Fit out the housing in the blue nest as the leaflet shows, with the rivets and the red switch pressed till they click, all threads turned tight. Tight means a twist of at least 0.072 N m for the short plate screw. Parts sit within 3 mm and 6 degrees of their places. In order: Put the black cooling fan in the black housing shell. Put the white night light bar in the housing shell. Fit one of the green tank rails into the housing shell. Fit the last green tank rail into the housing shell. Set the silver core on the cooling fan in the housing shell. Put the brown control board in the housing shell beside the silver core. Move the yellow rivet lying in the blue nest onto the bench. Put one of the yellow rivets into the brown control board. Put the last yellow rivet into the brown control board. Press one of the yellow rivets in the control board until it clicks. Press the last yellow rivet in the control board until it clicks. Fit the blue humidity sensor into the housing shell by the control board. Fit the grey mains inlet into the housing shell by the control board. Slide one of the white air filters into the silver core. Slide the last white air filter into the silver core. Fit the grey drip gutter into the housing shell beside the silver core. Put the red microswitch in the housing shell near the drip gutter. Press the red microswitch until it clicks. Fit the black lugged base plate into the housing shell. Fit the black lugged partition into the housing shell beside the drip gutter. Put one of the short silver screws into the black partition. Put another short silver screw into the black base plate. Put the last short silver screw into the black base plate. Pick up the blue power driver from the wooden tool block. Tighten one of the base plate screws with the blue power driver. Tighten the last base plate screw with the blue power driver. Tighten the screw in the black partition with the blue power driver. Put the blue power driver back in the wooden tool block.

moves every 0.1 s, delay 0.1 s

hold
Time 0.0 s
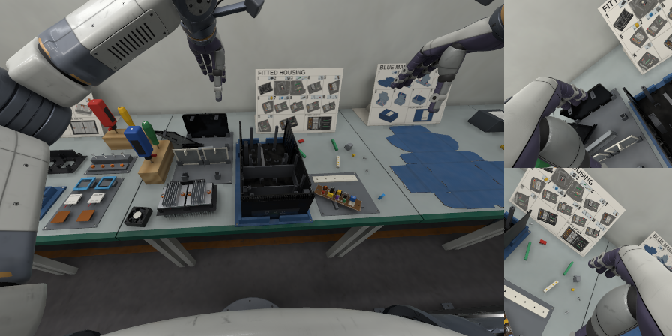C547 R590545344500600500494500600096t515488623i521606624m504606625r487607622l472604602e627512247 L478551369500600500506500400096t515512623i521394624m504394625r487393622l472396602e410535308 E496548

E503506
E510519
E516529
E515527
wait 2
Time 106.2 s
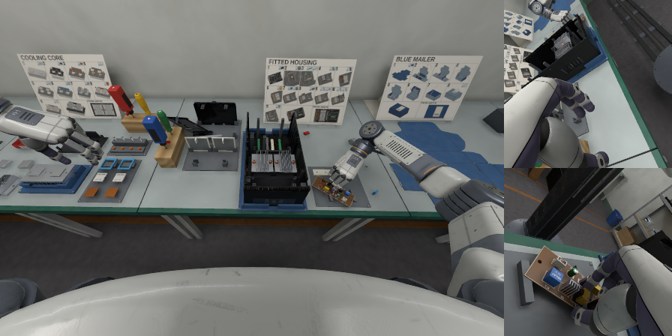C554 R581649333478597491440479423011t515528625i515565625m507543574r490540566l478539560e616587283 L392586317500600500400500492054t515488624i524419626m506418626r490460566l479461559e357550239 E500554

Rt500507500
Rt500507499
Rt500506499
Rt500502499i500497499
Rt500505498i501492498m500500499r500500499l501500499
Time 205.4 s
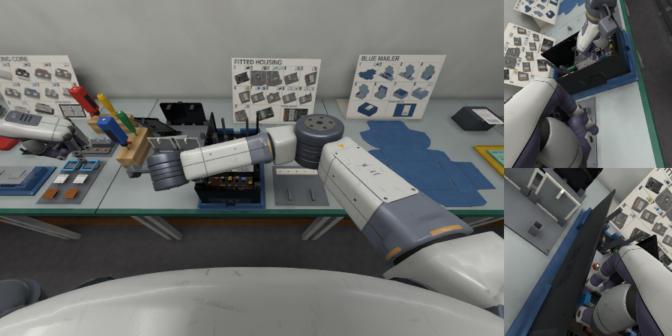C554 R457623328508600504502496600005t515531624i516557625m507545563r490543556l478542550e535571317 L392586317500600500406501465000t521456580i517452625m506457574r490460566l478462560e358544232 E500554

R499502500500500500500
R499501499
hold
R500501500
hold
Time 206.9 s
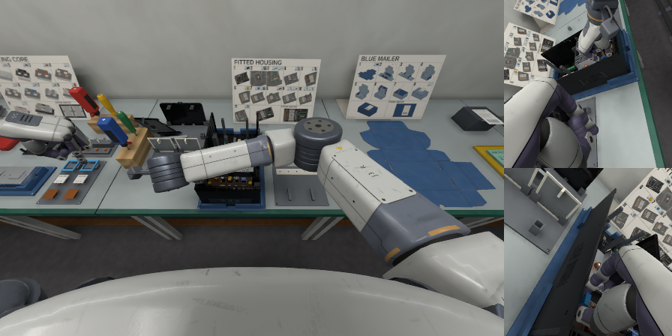C554 R457624327508600504502496600005t515532624i516558626m507545563r490543556l478542550e534572316 L392587317500600500406501465000t521456580i517452625m506457574r490460566l478462560e358544232 E500554

Rt500503499i500497499
Rt500499500i500501500
Rt500496500i500503500
Rt500495500i500505500
Rt500494500i499508499m500499505r500500503l500498504
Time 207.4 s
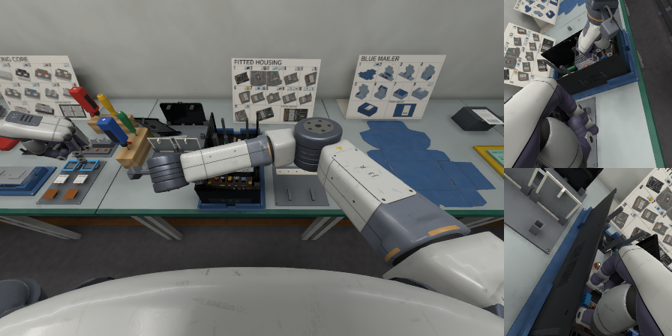C554 R457624327508600504502496600008t515529624i516560626m507545563r490543556l478542550e534572316 L392587317500600500406501465000t521456580i517452625m506457574r490460566l478462560e358544232 E500554

Rt500495500m500499504r500499504l501497504
Rt500499500i499503500m500499507r500498507l500499504
R500499500t501502500r500499504l500500502
R500494500t500503500m500501504r500500504l500500502
R500488500i500499500m500501503r500500502
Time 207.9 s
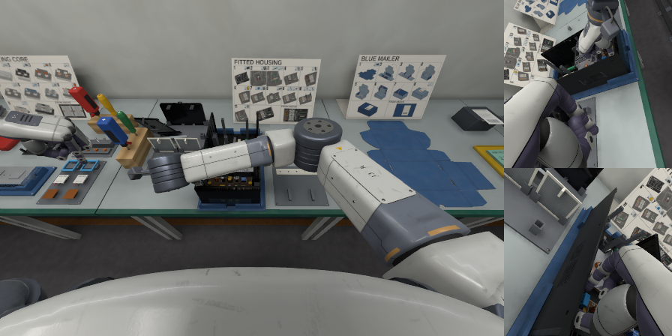C554 R457624327509600504502496600015t515526624i515567626m507543570r490541562l478540555e534572316 L392587317500600500406501465000t521456580i517452625m506457574r490460566l478462560e358544232 E500554

R500480500r500500502l501500502
R500475500m500500502r500500502
R500474500l500500502
R500478500m499500501r500499501l500500502e499483503
R500486500m499500501
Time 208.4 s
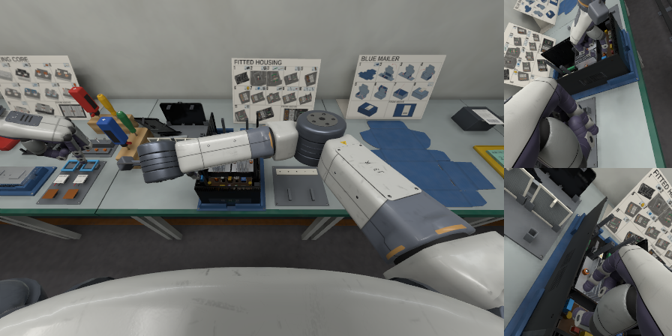C554 R457613327508600504502496600013t515527624i515567626m507544573r490541566l478540558e534568317 L392587317500600500406501465000t521456580i517452625m506457574r490460566l478462560e358544232 E500554

hold
Rl501499501
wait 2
Rt500499500i500502500m500500501
Rt500491502i500511502m500500512
Rt500477502i502524502m499514535
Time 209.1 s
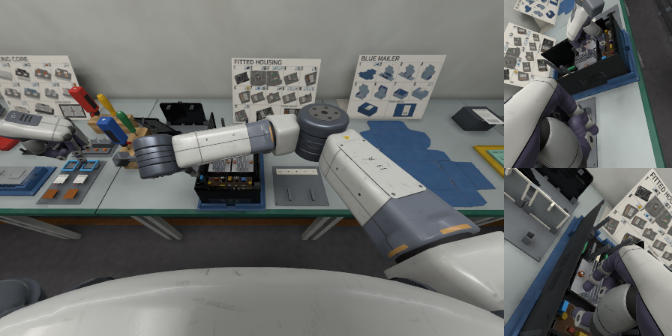C554 R457611327509600504502496600014t515527624i515568626m506544575r490540566l479539560e534565317 L392586317500600500406501465000t521456580i517452625m506457574r490460566l478462560e358544232 E500554

Rt500468500i506531499m498537546
Rt501471497i505524497m500557536
Rt500482497i506515497m502542516
Rt500492498m502525501
Rm501511499
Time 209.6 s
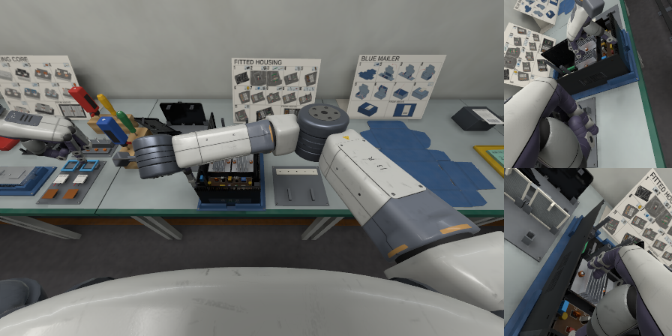C554 R457611327508600504502496600096t515489623i522605625m506598626r490540566l479539560e534565317 L392586317500600500406501465000t521456580i517452625m506457574r490460566l478462560e358544232 E500554

hold
R506500503500499499500t500512501i500489501m500488500
R516500509500498499500t500511501i500488501m500488500
R530500517500496499500t500514501i500488500m500489500
R542500524500495499500t500512500i501489500m500488500
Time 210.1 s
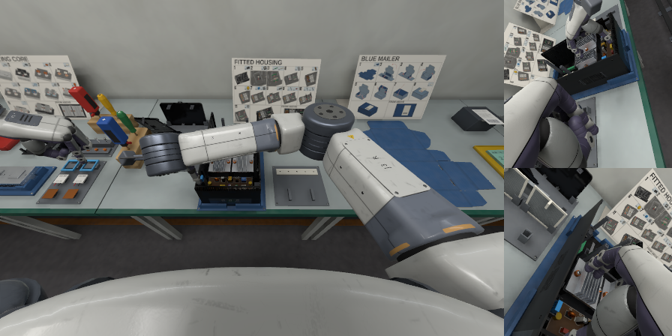C554 R461611330509599504500496600080t515499624i523594626m506594625r490540566l479539560e537565318 L392587317501600500406501465000t521456580i517452625m506457574r490460566l478462560e358544232 E500554

R548499528500494498500t500512500i500488500m500488500e553493506
R551499529500493498500t500512500i500488500m500488500e557489503
R552499530500493497500t500511500i500489500
R551500529499493498500t500503500i500495500m500495500
R551500530499493498500t500502500i500496500m500496500
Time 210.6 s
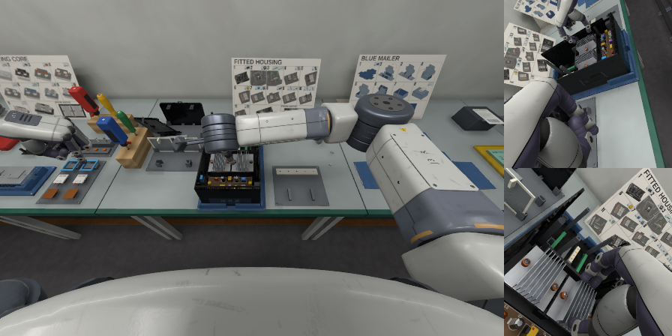C554 R485611343512599505489496599046t515517625i524576626m506578626r490540566l479539560e563561320 L392586317501600500406501465000t521456580i517452625m506457574r490460566l478462560e358544232 E500554

R552500530500493498500t500499500i500499500m500499500e553492488
R552500530500493498500t500508499i500495499m500496499r500500499l500500499
R551501529500493498500t500503500i500499500m500499500r500501500
R552503530500494497500t501509499i500496500m500495499r500500499
R551506529500494497500t500499500i500502500m500501500r500500501
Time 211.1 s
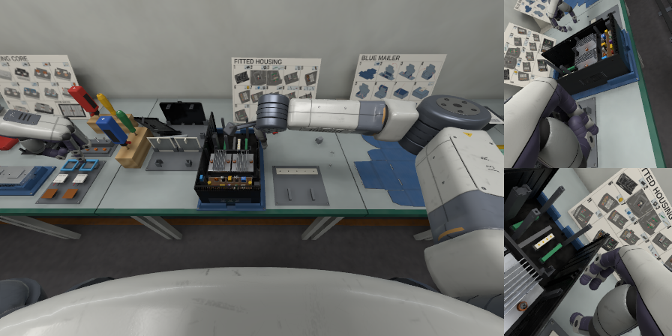C554 R508610357515599506478498597038t515521624i524572625m506574625r490540566l479539559e589558314 L392586317501600500406501465000t521456580i517452625m506457574r490460566l478462560e358544232 E500554

R551510529500493498500t500498500i500502500m500501500e536500479
R551513529501493498500l500500501e533499479
R550515528501493498500e527500481
R549517527501494498500e522503483
R550518528500494498500 Le500502502
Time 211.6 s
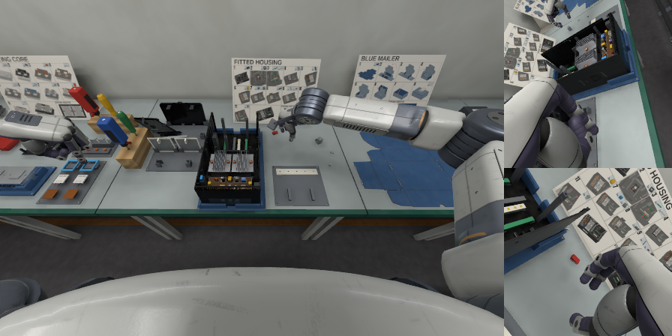C554 R533616371518598508466498594039t515520624i524574625m506574625r490540566l478539560e606559304 L392586317500600500406501465000t521456580i517452625m506457574r490460566l478462560e357544232 E500554

R549518528500494498500
R549517528501493498500
R549517528501493498500
R549518527501493498500e506503494
R549518528501494498500e502504497
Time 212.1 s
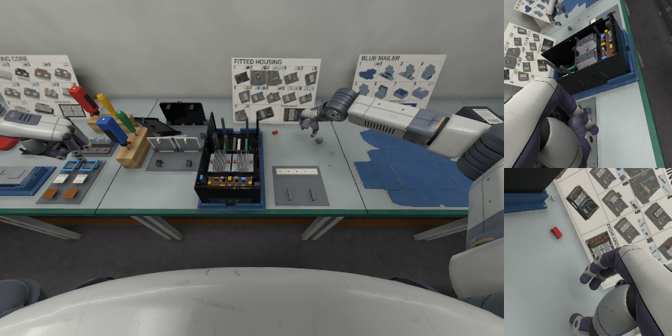C554 R561625386521597511455500589040t515520624i524574625m506574625r490540567l478539560e613561297 L392586317500600500406501465000t521456580i517452625m506457574r490460566l478462560e358544232 E500554

R547519527501494498500e498506501
R542523525501494499500e495511502
R532526518501496499500e493513504
R517526510501498499500e493513504
R504520503
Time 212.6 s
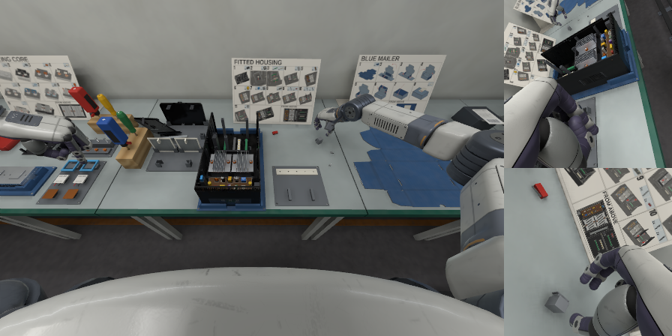C554 R581637398522597514447500585040t515520624i524574625m506574625r490540567l478539560e612565297 L392587317500600500406500465000t521456580i517452625m506457574r490460566l478462560e358544232 E500554

R500510500
hold
hold
hold
hold
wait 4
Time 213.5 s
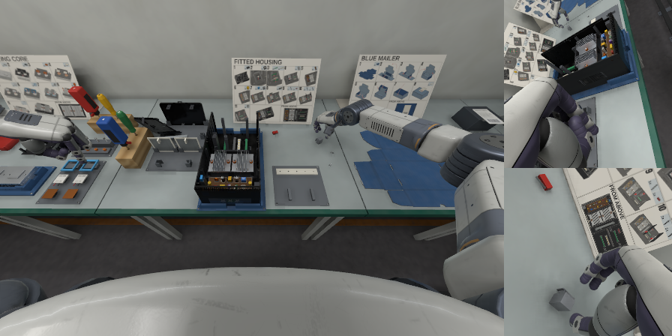C554 R581640398522596514447500585040t515520624i524574625m506574625r490540567l478539560e611567298 L392586317500600500406501465000t521456580i517452625m506457574r490460566l478462560e358544232 E500554

R499509501500502500500
R499517502500504501500
R499521501499504501500
R500518501
R500516500500501500500
R500514500
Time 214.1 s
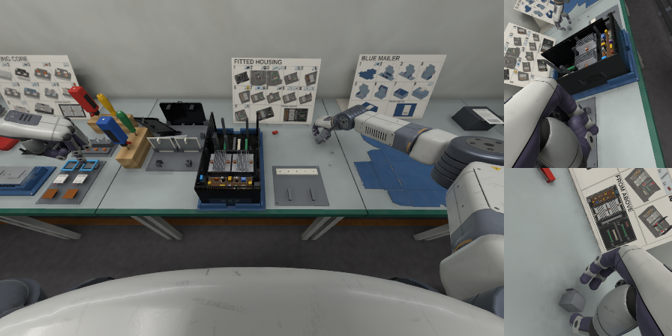C554 R581647398522597512451500587040t515520624i524574625m506574625r490540567l478539560e608571299 L392586317500600500406501465000t521456580i517452625m506457574r490460566l478462560e358544232 E500554

R500509500
hold
hold
Rt500505500i500495500m500496500
hold
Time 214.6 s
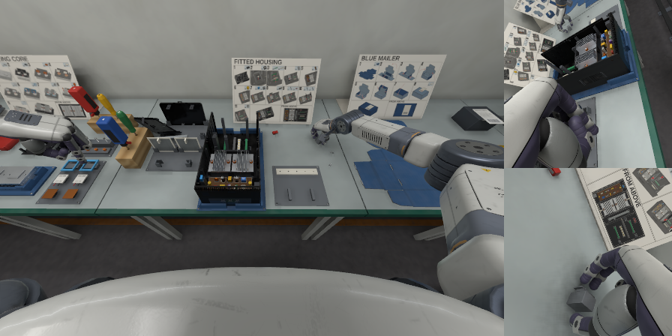C554 R581651398522597513451500587039t515520624i524574625m506574625r490540567l478539560e607573300 L392586317500600500406501465000t521456580i517452625m506457574r490460566l478462560e358544232 E500554

Rt500505500i500495500m500496500
Rt500504500i500495500m500496500
Rt500504500i500495500m500496500
Ri500495500m500496500
Rt500504500i500495500m500496500
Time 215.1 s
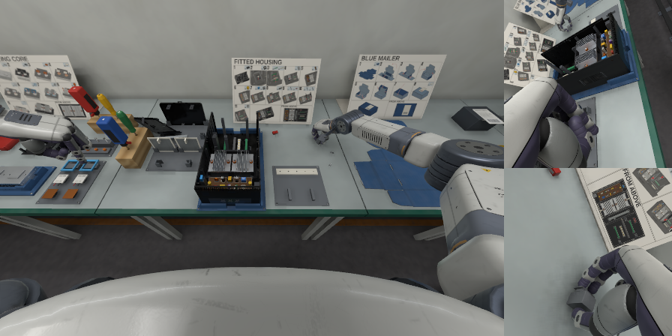C554 R581651398522597513451500587024t515527624i524565625m506567625r490540567l478539560e607573300 L392586317500600500406501465000t521456580i517452625m506457574r490460566l478462560e358544232 E500554

Rt500504500i500495500m500496500
Rt500499500i500500499m500495500
Rt500503499i500498499m500499500
Rt501509498i499495499m500498499r500500498l501500498
Rt501515496i499493499m500497498r500500497l501500497
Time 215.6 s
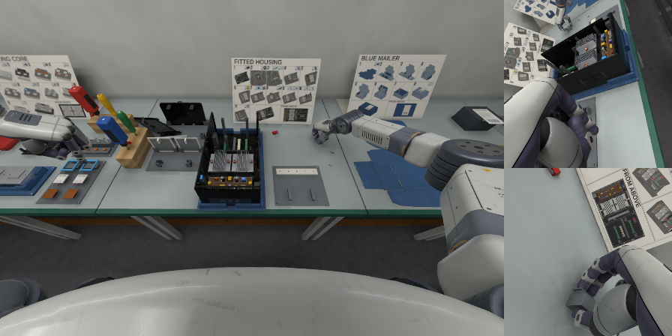C554 R581651398522597513451500587021t515527624i524563625m506564626r490540566l478539560e607573300 L392586317500600500406501465000t521456580i517452625m506457574r490460566l478462560e358544232 E500554

Rt501516496i499492498m500495498r500500497
R500497500i499491497m500493497r500500497l501500497
R500492500r500500497
R500484500r500500497l501501498
R500479500t502515496r500500497l500500498
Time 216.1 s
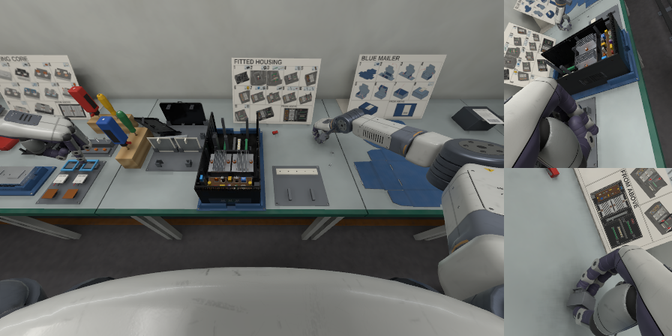C554 R581650398522597513451500587019t515529624i524562625m507564625r490540562l479539556e607572299 L392586317500600500406501465000t521456580i517452625m506457574r490460566l478462560e358544232 E500554

R500476501e505486500
R500478500m499494498r500501497l500500498
R500485500
hold
Rt503515496r500501498l500501499
